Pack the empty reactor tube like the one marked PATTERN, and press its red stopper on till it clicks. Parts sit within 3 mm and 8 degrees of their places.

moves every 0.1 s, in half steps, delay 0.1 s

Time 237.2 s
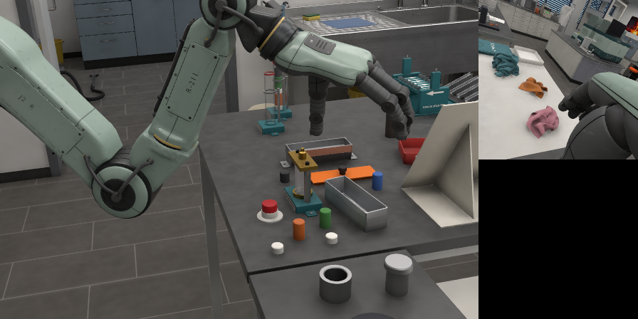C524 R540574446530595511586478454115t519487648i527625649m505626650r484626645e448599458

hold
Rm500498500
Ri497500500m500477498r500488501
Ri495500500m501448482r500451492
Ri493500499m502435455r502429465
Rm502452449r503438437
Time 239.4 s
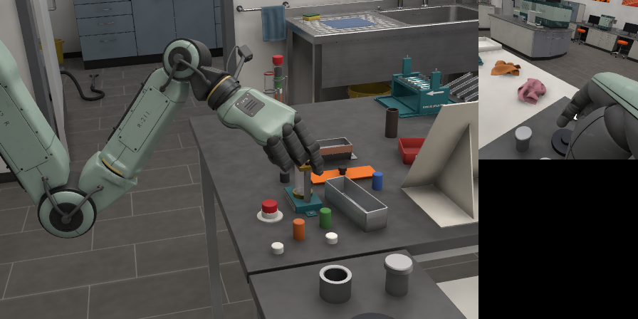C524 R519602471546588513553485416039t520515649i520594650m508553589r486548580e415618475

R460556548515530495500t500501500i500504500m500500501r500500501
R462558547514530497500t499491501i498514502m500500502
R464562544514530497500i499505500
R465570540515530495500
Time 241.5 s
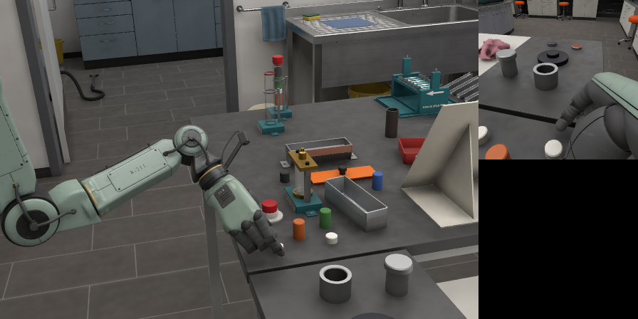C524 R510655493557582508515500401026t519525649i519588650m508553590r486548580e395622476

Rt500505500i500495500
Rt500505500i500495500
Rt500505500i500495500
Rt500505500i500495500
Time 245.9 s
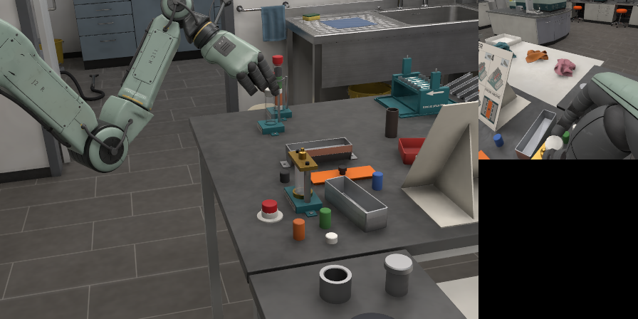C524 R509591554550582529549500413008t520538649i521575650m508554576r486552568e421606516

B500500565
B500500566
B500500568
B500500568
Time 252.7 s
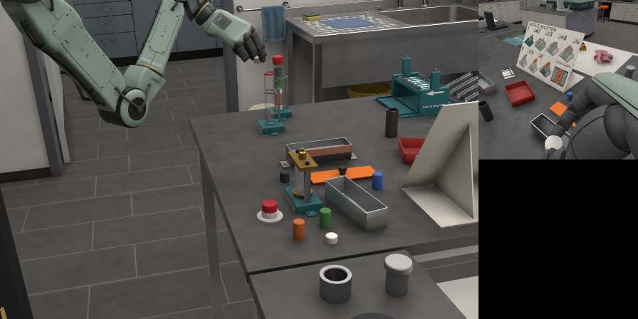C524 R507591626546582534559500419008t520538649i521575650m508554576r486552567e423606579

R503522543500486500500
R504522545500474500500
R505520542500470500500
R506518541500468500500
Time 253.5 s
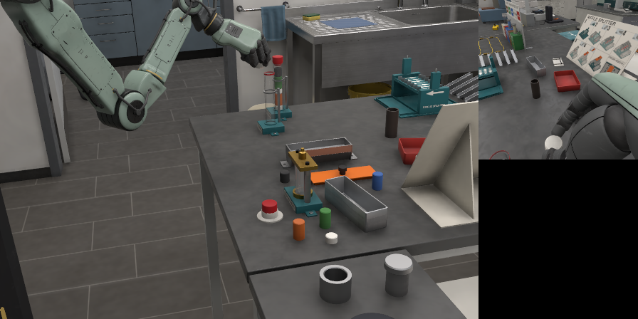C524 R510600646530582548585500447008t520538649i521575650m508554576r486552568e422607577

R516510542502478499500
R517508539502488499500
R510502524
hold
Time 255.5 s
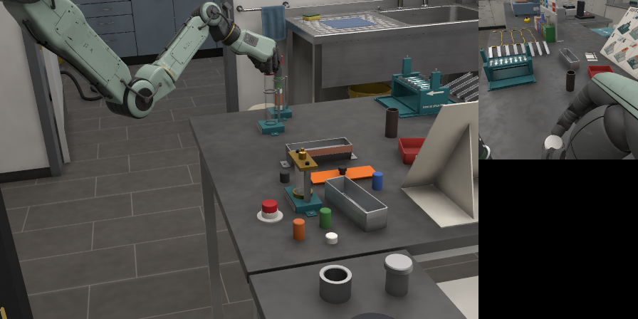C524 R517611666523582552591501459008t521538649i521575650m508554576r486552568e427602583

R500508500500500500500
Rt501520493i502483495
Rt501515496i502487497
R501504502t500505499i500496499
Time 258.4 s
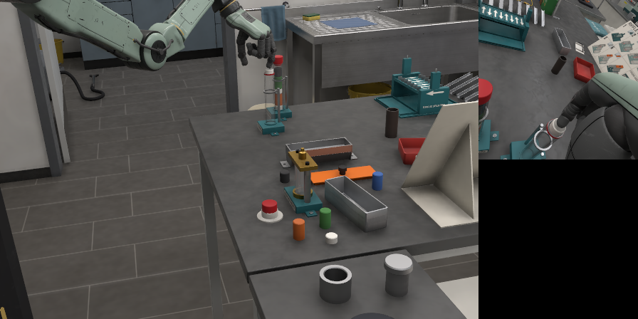C524 R509606671500599511591504459039t520516649i519596650m508553590r486549580e435578605

R499520498499500503500
R500526500500500504500
R500528500
R497528499499500506500i500498500
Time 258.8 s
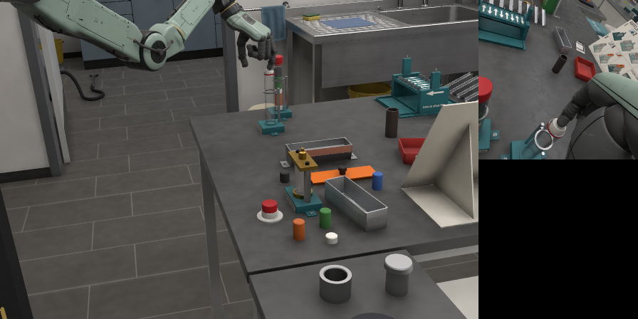C524 R509608671500599511591504459039t520516649i519597650m508553590r486549580e435578605

R497532499
R499534498
R499536498
R499536498
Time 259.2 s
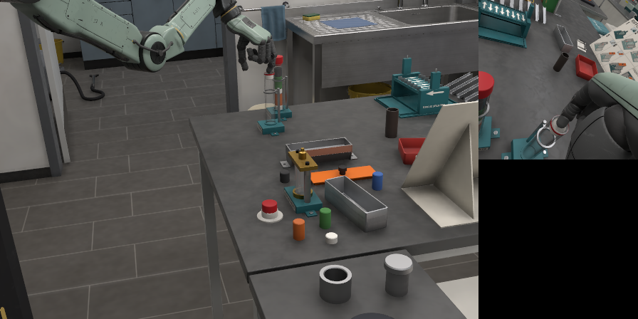C524 R509611671500599511591504460038t520516649i520595649m508553590r486549580e435579605

R499534498i499501501
R497528499
hold
R499518498
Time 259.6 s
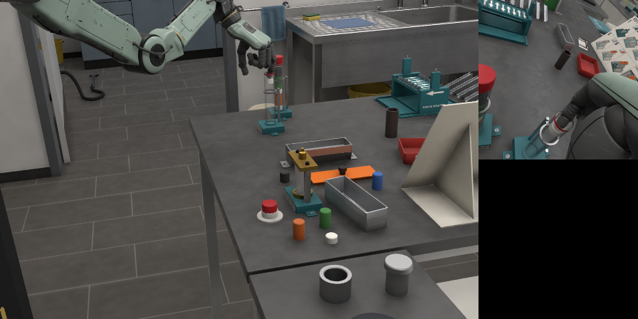C524 R509614671500599511591504460038t520516649i520595650m508553590r486549580e435580604

hold
R499514498i499501500
R499506498501502502500i499502500
R499492498500502500500
R502470499500500500500
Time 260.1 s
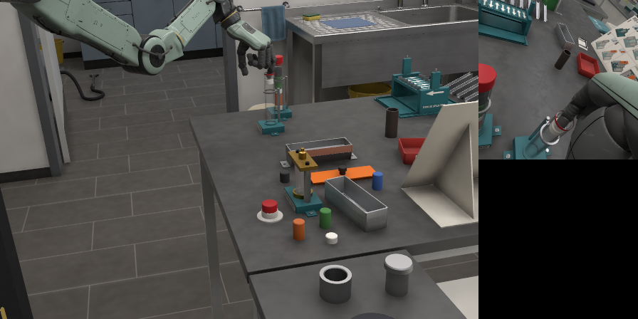C524 R509614671500599511591504459039t520516649i519595650m508553590r486549580e434580604

R501448494
R498446471i501499500
R497458443500502500500
R497482415500504500500
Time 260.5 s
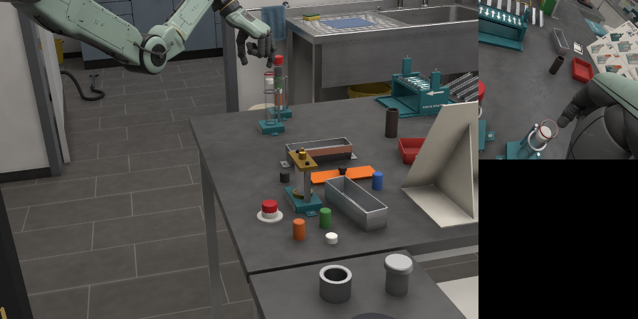C524 R509604667501599511591504459039t520516649i519596650m508553590r486549580e435580604

R496502399501508497500
R496512392506516491500
R494516391510520486500
R491518390509522485500
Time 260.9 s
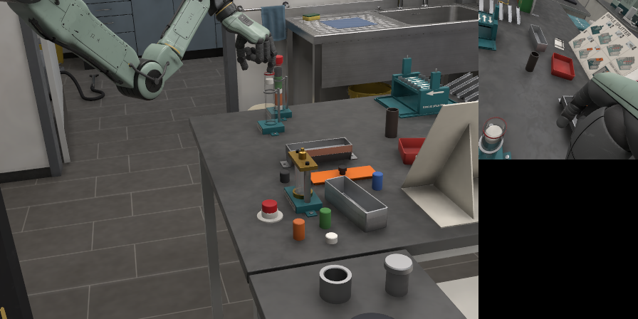C524 R508604645507599516588502452039t520516649i520596650m508553590r486549580e433593592

R492518392509526485500
R495518393508526486500
R495518393504526488500
R495518393505526490500
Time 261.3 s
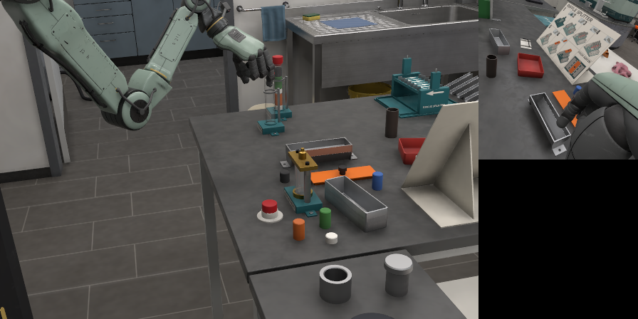C524 R507607621521596520577496436039t520516649i520596650m508553590r486549580e425607576

R493518394504526491500
R493516394503526493500
R496516394503526493500
R496516394501526494500
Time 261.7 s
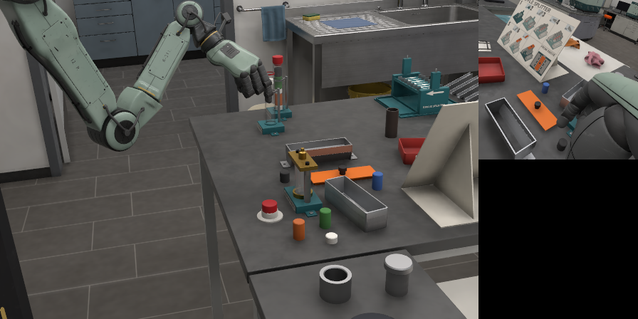C524 R506610597531593519563495423039t520516649i520596650m508553590r486549580e419614563

R494516395501526494500
R495516397502526496500
R497516396502526496500
R497516396503526493500
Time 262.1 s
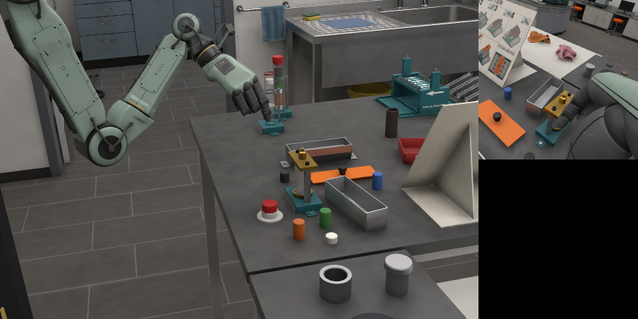C524 R505614571539591515544495411039t520516649i520596650m508553590r486549580e411619550

R494516395504526491500
R492516397504528488500
R494516395504526488500
R494516395505526490500
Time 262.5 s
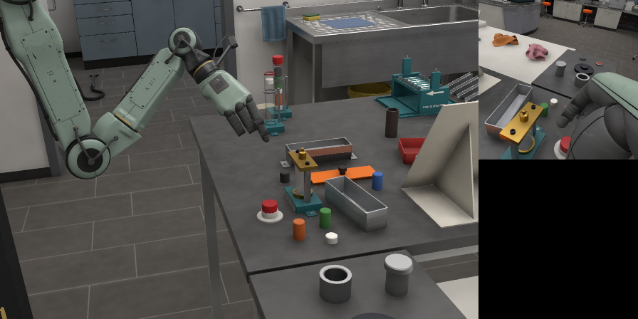C524 R505617550547588511528497404039t520516649i520596650m508553590r486549580e405621543

R495516397505526490500
R495516397504524491500
R495516397502520492500
R501522398500514493500
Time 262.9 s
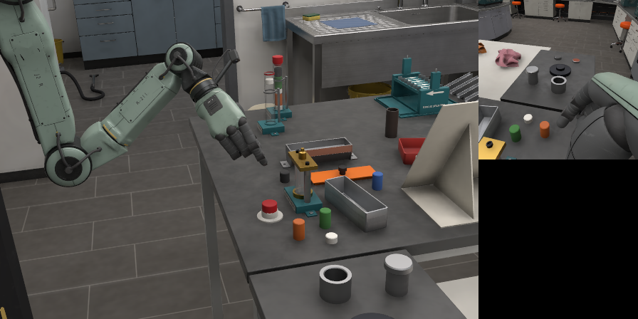C524 R504621527555584505510500401039t520516649i520596650m508553590r486549580e397623537

R505530402500510496500
R519550417
R532566438
R534566464
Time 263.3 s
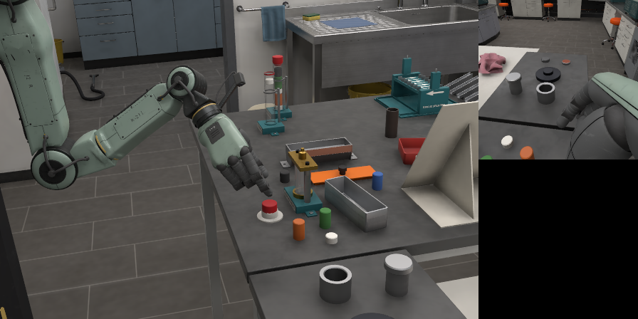C524 R507629507557582503505500400039t520516649i520596650m508553590r486549580e392623534

R530554488
R516530499
hold
R500500500
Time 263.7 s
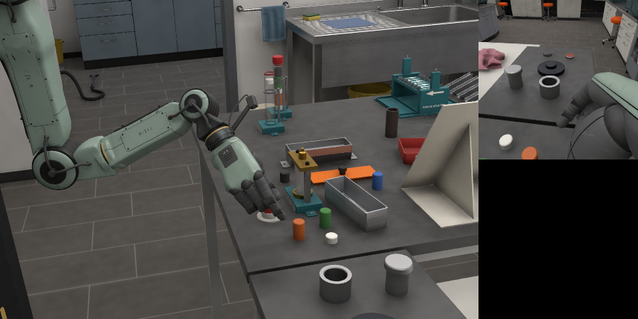C524 R512639504557582502504500400039t520516649i520596650m508553590r486549580e393623534

hold
R504504500t500502500i500498500
R521512503t500505500i500495500
R538522505i500495500
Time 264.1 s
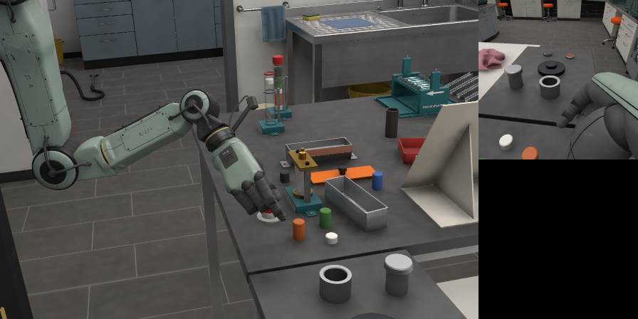C524 R512639504557582502504500400038t520517649i520595650m508553590r486549580e393623534

R543532504t500504500i500495500
R538538505t500504500i500494500
R524536504
R510530501t500504500i500494500
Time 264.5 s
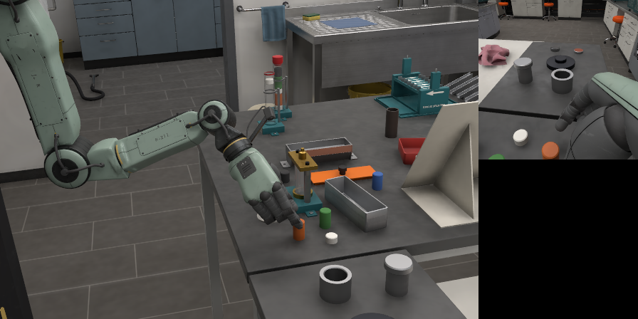C524 R521648505557582502504500400028t520523649i520587650m508553590r486549580e400622534

R503516501t500504500i500494500
Rt500504500i501494500
Rt500504500i501494500
Rt500504500i501494500
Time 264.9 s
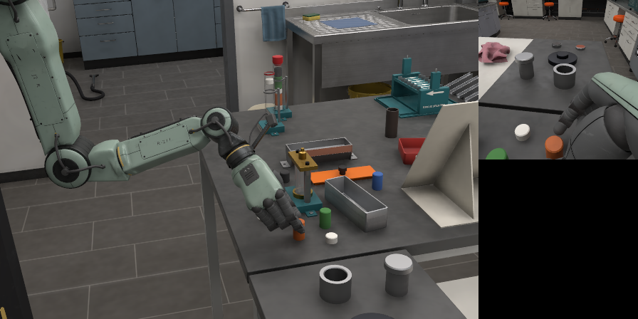C524 R522650505557582502504500400020t520527649i521581650m508553590r486549580e400622534

Rt500504500i500494500
Rt500504500i500494500
Rt499504500i500494500
Rt500505500i501494500
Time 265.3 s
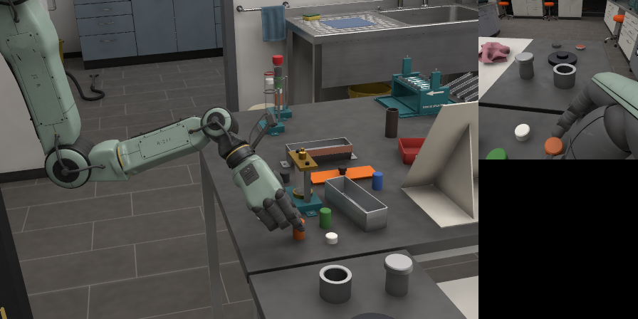C524 R522650505557582502504500400013t520531649i521574650m508553590r486549580e400622534

Rt500501500i500498500
Rt502516496i503484494m500500498r500500498
Rt503531489i506469486m500499496r500500496
R500496500t505543482i508459478
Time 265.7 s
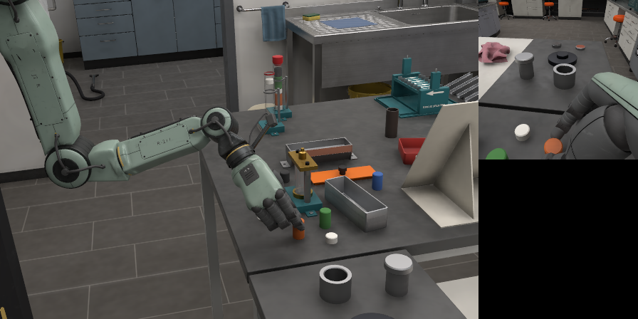C524 R522650505557582502504500400010t520533649i521571650m508553589r486549579e400622534

R500476500t505542482i508461479m500500496r500500496
R499452503t506543481i509459478m500500496r500500497
R499424510t506542482i508459478m500500496r500500497
R498408520m500500496r500501497
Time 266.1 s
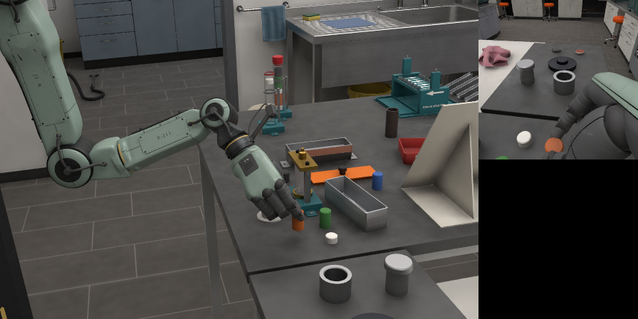C524 R522642505557582502504500400008t519535648i521571650m508553583r486549574e401622534

R495408538502498499500
R494416555502496499500m500500496r500501497
R492430574500490500500
R491444588500484500500m500500497r500501497
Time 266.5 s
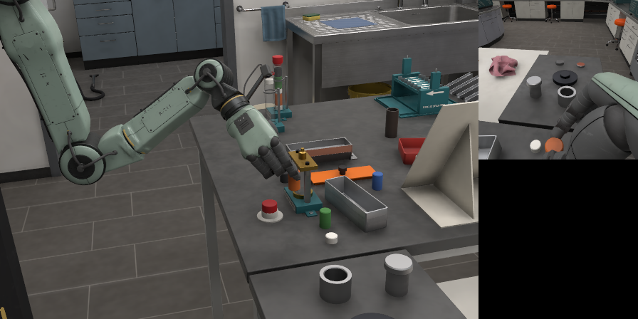C524 R521623515558582504507500400008t519535648i522571650m508553579r486550571e407621536

R490456593501480502500
R491462595501476502500m500501498r500501498
R492462597500472500500
R489462596500472500500
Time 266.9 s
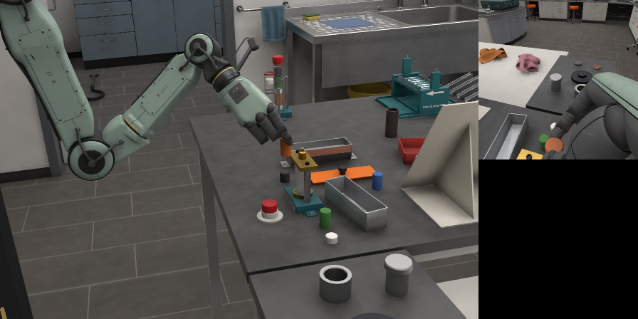C524 R518613536556582513522500403008t519535648i522571650m508553577r486551568e410621539

R489464596501474502500
R490464598500474500500
R490466598502472499500
R488468599503472501500
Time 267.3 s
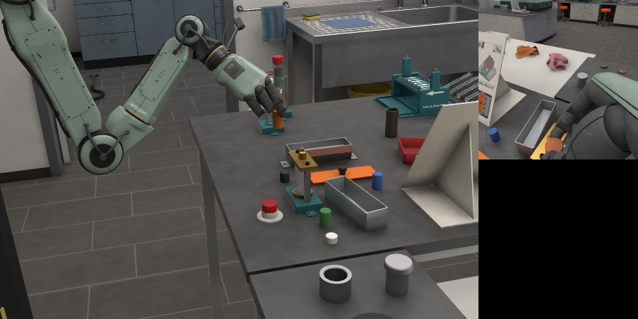C524 R515604561552582524544499410008t519535648i522571650m508554576r486551568e413619546

R490472601501472502500
R491478602500472500500
R491484602502474499500
R490490601503474501500t507542482r500501500
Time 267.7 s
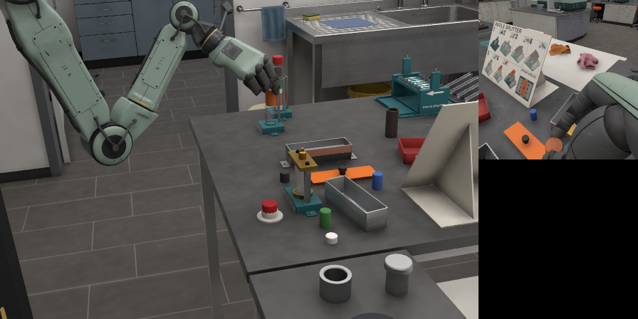C524 R513599581547582533559499419008t519535648i522571650m508554576r486551568e416618551

R491492602501474502500
R491496602500474500500
R491496602502472499500
R489498603503472501500
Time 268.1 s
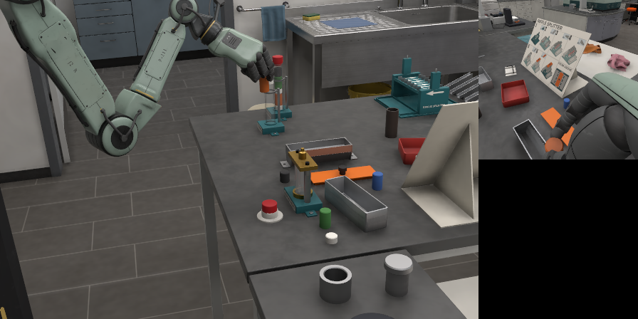C524 R511598604539582541573499432008t519535648i522571650m508554576r486552568e418615559

R489498603503474501500
R491498602502476499500
R495498602500482500500
R498498603500486500500
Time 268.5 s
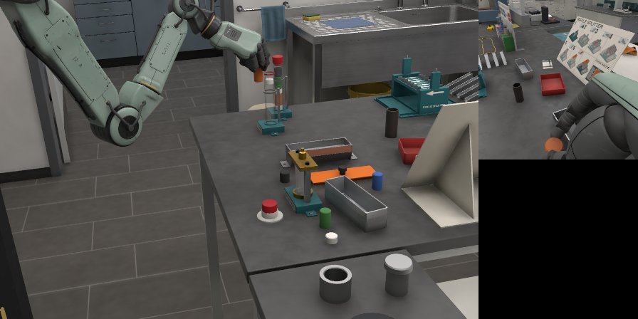C524 R508597628530582548585500447008t519535648i522571650m508554576r486552568e420613566

R505500603
R513502600
R520504582502498499500
R521504557
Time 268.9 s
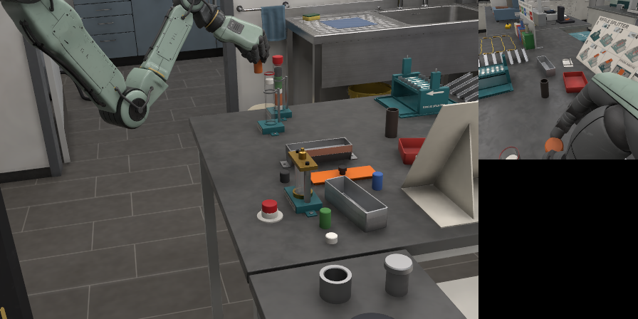C524 R510598650528582549587500451008t519535648i522571650m508554576r486552568e423606578

R513502529t508542481i508459478
hold
hold
hold
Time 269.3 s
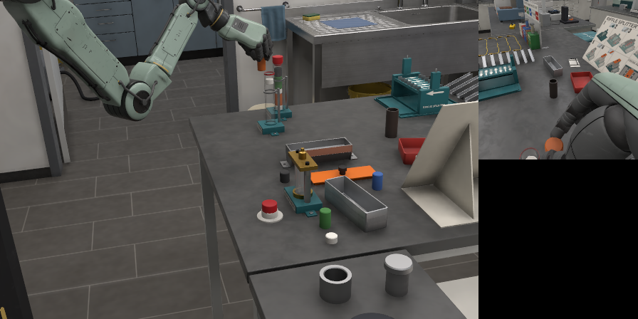C524 R512598656528582550587500451008t520535648i522571650m508554576r486552568e425603583

hold
hold
R502500499
hold
hold
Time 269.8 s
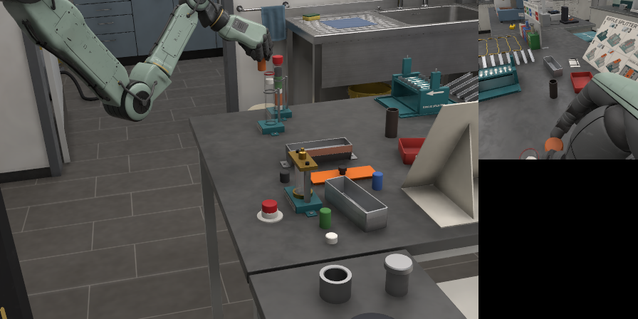C524 R512598656528582550587500451008t520535648i522571650m508554576r486552568e425603583

hold
R514502522
R525506541499500498500
R525512544
R520516537498500497500
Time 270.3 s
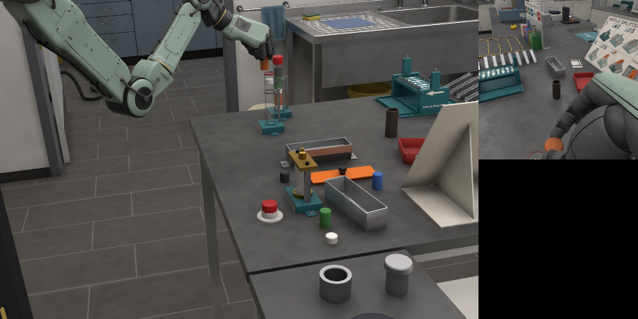C524 R515599660528582550587499452008t520535648i522571650m508554576r486552568e427601585

R511514521
R503512508
R501512502
R500514500
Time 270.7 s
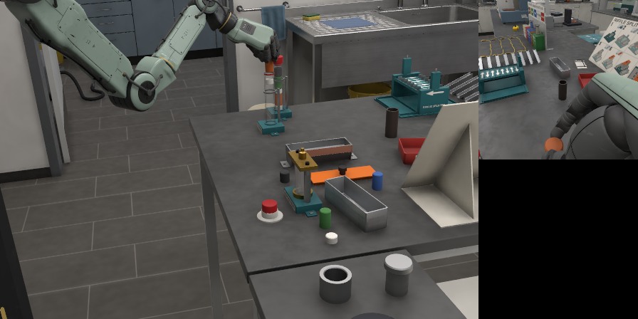C524 R518602666530582549587497452008t520535648i522571650m508554576r486552568e428599588

R500516500
R500516500
R500522500
R501522502498500501500
